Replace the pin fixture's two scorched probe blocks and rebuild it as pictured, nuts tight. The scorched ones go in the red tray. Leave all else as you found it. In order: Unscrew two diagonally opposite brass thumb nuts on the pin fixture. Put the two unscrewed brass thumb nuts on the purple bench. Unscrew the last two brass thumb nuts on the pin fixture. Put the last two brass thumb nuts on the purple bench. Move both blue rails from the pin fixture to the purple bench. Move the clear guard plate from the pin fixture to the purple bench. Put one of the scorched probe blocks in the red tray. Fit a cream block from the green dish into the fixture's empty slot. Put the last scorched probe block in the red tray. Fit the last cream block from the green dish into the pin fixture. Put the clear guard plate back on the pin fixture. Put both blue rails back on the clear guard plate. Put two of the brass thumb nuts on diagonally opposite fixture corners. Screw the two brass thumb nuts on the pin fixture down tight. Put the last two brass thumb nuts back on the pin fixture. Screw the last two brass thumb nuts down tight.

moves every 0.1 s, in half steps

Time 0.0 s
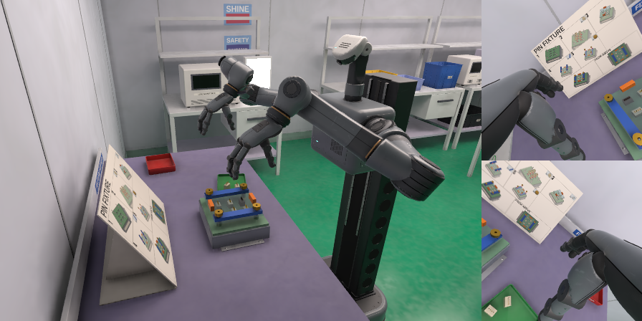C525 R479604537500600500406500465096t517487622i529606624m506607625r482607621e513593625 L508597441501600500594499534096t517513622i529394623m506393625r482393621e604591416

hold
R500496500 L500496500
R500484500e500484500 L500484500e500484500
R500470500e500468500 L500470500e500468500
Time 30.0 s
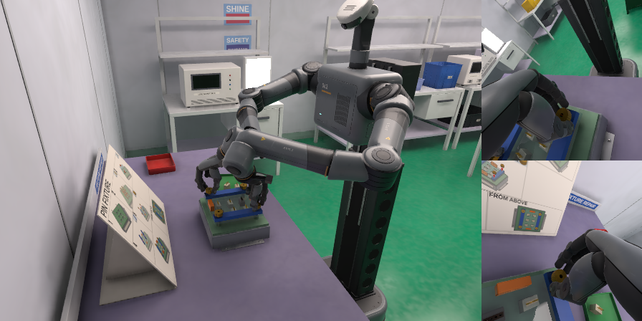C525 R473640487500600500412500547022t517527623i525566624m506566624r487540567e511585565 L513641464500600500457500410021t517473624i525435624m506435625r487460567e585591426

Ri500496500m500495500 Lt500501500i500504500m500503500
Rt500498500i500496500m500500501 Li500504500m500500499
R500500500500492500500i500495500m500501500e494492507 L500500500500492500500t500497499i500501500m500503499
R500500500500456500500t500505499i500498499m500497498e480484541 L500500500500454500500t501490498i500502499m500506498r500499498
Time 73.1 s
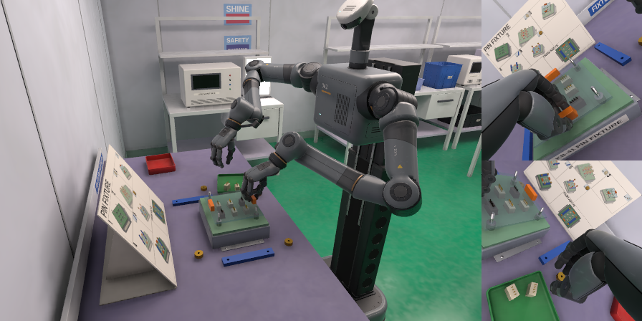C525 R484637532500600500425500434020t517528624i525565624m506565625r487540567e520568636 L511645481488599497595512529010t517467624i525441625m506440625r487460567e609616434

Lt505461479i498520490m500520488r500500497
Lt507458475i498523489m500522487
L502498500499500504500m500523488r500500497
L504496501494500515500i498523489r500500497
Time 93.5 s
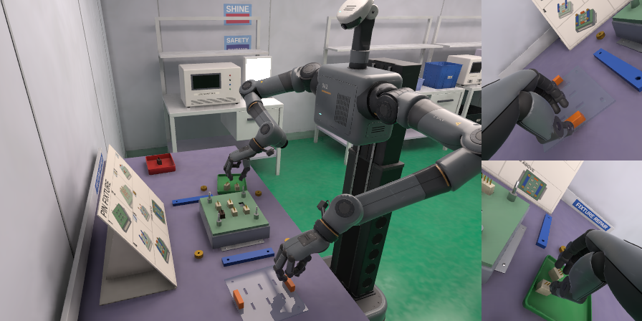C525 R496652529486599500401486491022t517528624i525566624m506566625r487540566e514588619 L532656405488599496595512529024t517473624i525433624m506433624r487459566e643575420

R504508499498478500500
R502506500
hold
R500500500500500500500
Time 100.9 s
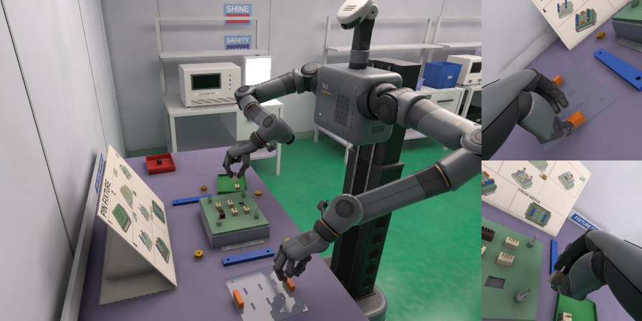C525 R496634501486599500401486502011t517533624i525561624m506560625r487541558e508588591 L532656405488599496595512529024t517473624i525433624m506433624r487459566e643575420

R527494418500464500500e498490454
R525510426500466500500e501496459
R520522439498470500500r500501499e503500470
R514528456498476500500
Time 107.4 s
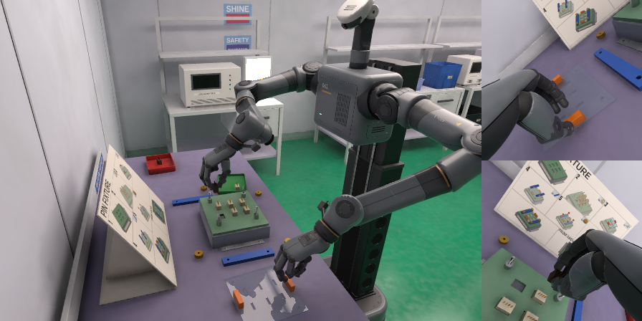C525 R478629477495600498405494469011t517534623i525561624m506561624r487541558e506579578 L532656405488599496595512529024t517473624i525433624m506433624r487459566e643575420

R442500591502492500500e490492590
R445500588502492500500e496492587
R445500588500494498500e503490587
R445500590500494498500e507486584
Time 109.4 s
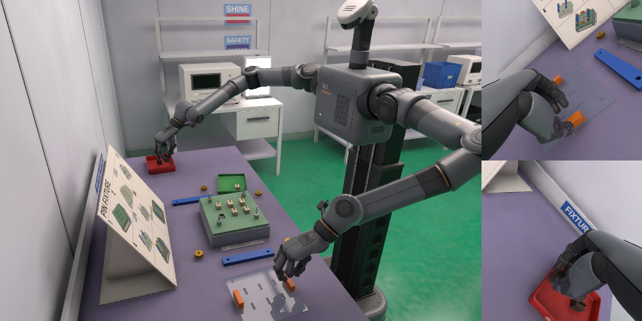C525 R417649574495600498416495446011t517534623i525561624m506561624r487542557e515574628 L532656405488599496595512529024t517473624i525433624m506433624r487459566e643575420

R468520550e492510482
R480514534502498500500e493506486
R490504516
R497500505
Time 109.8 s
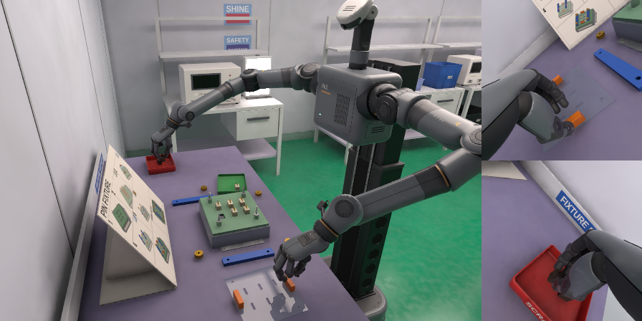C525 R412652582495600498417495444011t517534623i525561624m506561624r487542557e514576625 L532656405488599496595512529024t517473624i525433624m506433624r487459566e643575420

hold
hold
R500518500
R500534500
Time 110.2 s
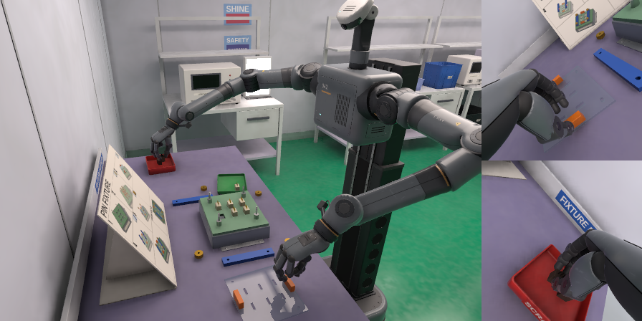C525 R412654583495600499417495444011t517534623i525561624m506561624r487542557e513577624 L532656405488599496595512529024t517473624i525433624m506433624r487459566e643575420

R500540500
R498532500t501510497i500494498m500495498r500501500
R500520500t500503499i500498499m500498499r500501500
R502508500t500499500i500501500m500501500r500499500
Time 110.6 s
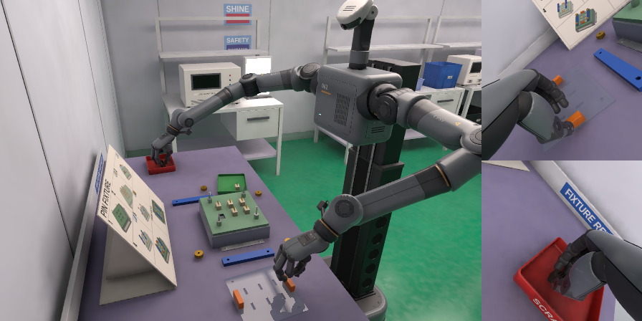C525 R412661583495600499417495445012t517533623i525561624m506561624r486543557e513581622 L532656405488599496595512529024t517473624i525433624m506433624r487459566e643575420

Rt500499500i500502500r500499500
R500502500t500499500i500502500m500502500
Rt500498500i500503500m500503500
Rt500496500i500504500m500505500
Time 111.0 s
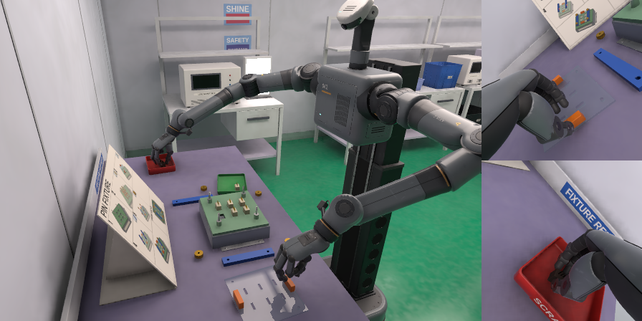C525 R412661582495600499417495445016t517531623i525564624m506564624r487542557e513581622 L532656405488599496595512529024t517473624i525433624m506433624r487459566e643575420

Rt500496500i500503500m500503500r500500501
Rm500502500r500499505
Rt500498500r500498506
Ri500501500r500498506
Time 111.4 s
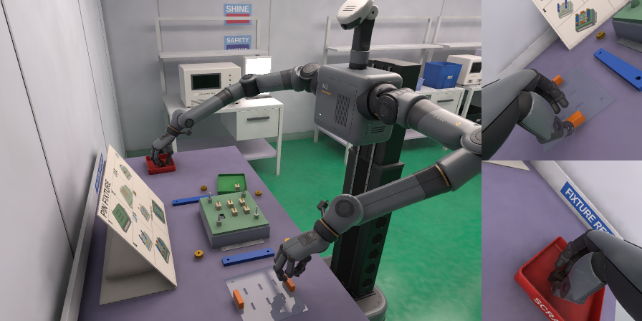C525 R412661582495600499417495445023t517527623i525567624m506567624r487541561e513581622 L532656405488599496595512529024t517473624i525433624m506433624r487459566e643575420

Rr500500505
R500496500t500499500
R502478500
R504458501t500501500i500499500m500499500r500500501
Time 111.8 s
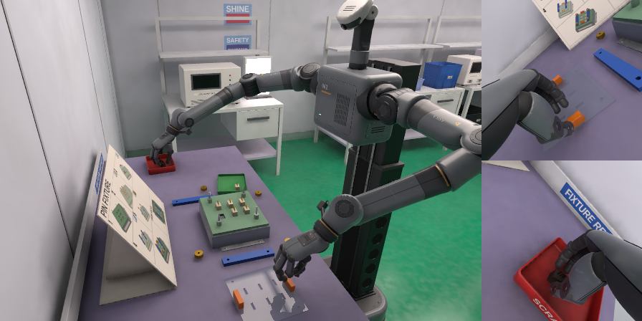C525 R412659582495600499417495445024t517526623i525568624m506567624r487541566e513580623 L532656405488599496595512529024t517473624i525433624m506433624r487459566e643575420

R514448493500502500500t500503500i500499500
R531452482500504500500t501508498i500497499m500497499r500500499
R550470470500506500500t500501500i500501500m500499500r500500501
R564492461498510500500t501505499i500498500m500497499r500500499
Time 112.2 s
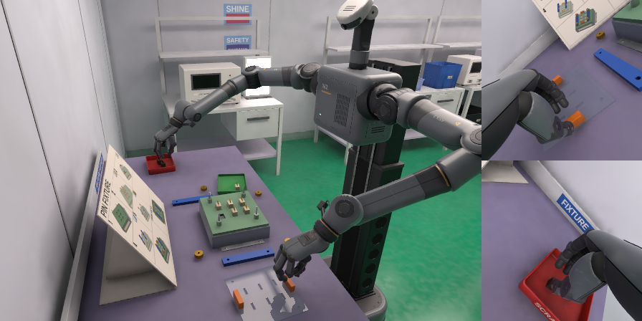C525 R418649579494600499415495447017t517531622i525566624m506565624r487540566e516573630 L532656405488599496595512529024t517473624i525433624m506433624r487459566e643575420

R571502457498510500500t500496501i500501501m500501501r500500501e523484534
R574504455498510498500t500501500m500499500
R574502455498510498500t500496501i500500501m500502501
R572502455498510500500i500499500
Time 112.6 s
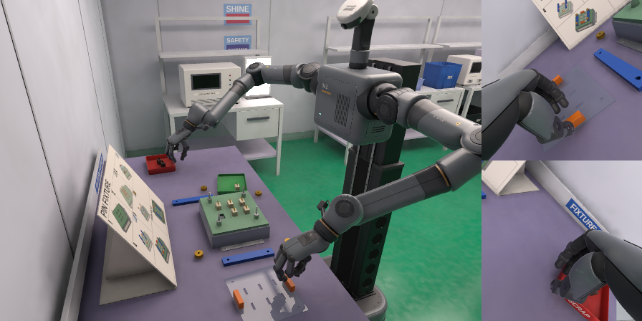C525 R434650569495600499412495454019t517530623i525567625m506565624r487540567e521572637 L532656405488599496595512529024t517473624i525433624m506433624r487459566e643575420

R570500454500510500500i500499500
R572502455500510500500
R569502456498510500500
R571504457498510500500
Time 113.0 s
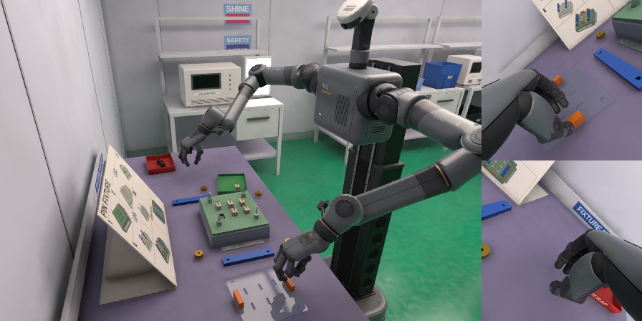C525 R450650559494600499408494461021t517528623i525566625m506566625r487540567e524574640 L532656405488599496595512529024t517473624i525433624m506433624r487459566e643575420

R571504457500510500500
R570504454500508498500
R570506454500508498500
R571508457500508500500e493522486
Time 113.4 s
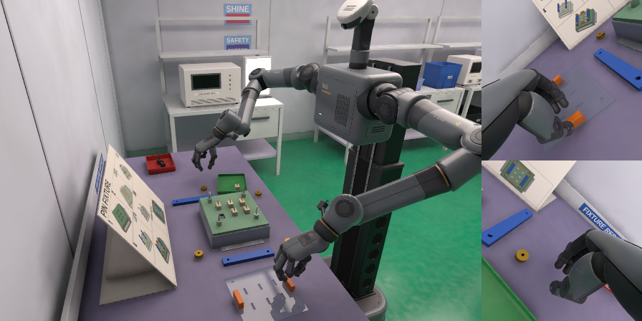C525 R465650549494600499406494468021t517528623i525566625m506566625r487540567e524579639 L532656405488599496595512529024t517473624i525433624m506433624r487459566e643575420

R572508455500508500500e490524481
R570506454500508500500e489530477
R571508457500510500500
R569508458500510500500
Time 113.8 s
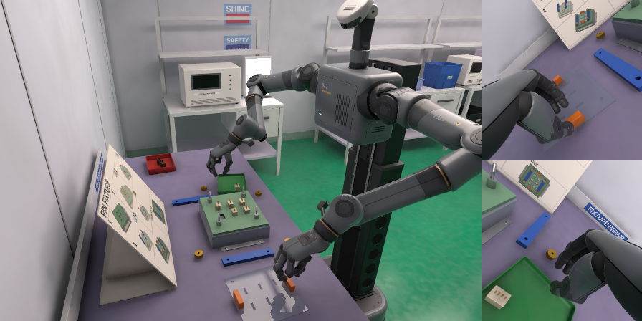C525 R481652539494600499403494475021t517528623i525566625m506566625r487540567e522586634 L532656405488599496595512529024t517473624i525433624m506433624r487459566e643575420

R567506458500508498500
R565506459500506498500
R553506467500506500500e490530465
R536504477500504500500
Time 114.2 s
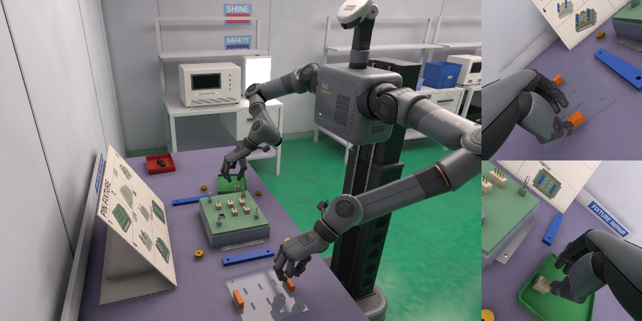C525 R495654531494600499402494480021t517528623i525566625m506566625r487540567e520594627 L532656405488599496595512529024t517473624i525433624m506433624r487459566e643575420

R519500488500502500500
hold
hold
hold
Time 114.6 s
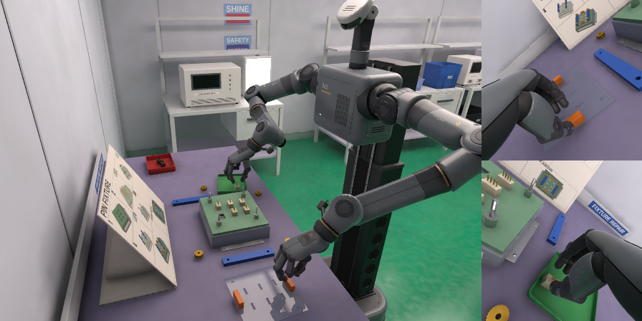C525 R497654529494600499402494481021t517528623i525566625m506566625r487540567e520596625 L532656405488599496595512529024t517473624i525433624m506433624r487459566e643575420

R498516500
R496530499
R498530500
R500524500
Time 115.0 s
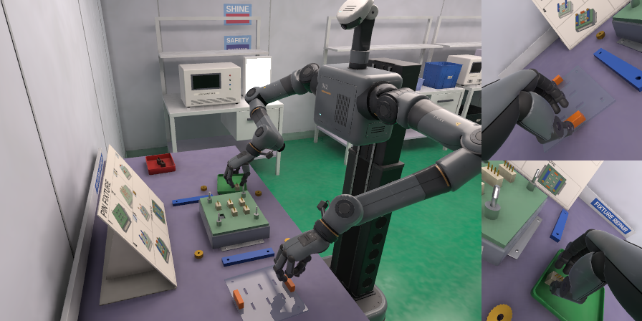C525 R497659529494600499402494481021t517528623i525566625m506566625r487540567e520598624 L532656405488599496595512529024t517473624i525433624m506433624r487459566e643575420

R502514500
R500506500500498500500t500503500i500496500m500497500
R500502500500500500500t500505500i499494500m500495500
Rm500495500
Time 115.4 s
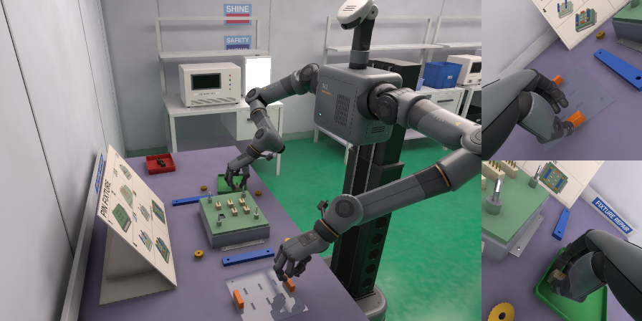C525 R497661529495600499402494481015t517531624i525562625m506563625r487540567e521599624 L532656405488599496595512529024t517473624i525433624m506433624r487459566e643575420

Rt500504500i499494500m500495500
Rt499500500i500498500m500499500
Rt500506498i500496498m500498498r500500499
Rt501513496i500494497m500495497r500500497
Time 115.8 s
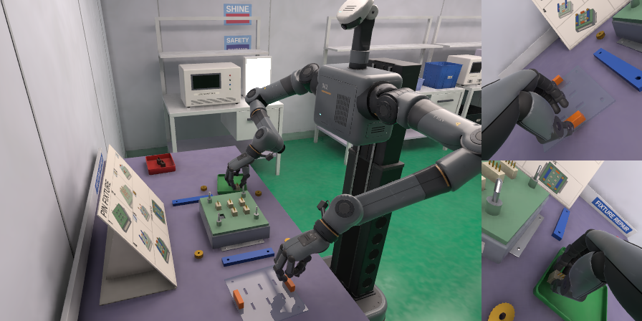C525 R497660529495600499402494481013t516531624i525560625m506561624r487540566e521599624 L532656405488599496595512529024t517473624i525433624m506433624r487459566e643575420

R500498500t502517495i499492497m500493497
R498488498r500500497
R498474491r500500497
R495464470r500500497e481490475
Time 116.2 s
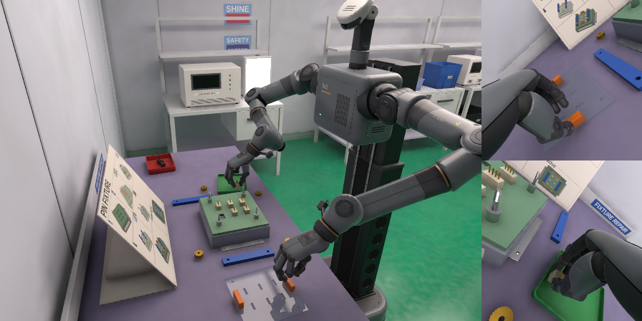C525 R497657527495600499402495481011t517533623i525560625m506561624r487541562e520598624 L532656405488599496595512529024t517473624i525433624m506433624r487459566e643575420

R490454446500498500500r500500497
R487446429502496500500
R486440419502496500500r500501497
R483438412500496500500
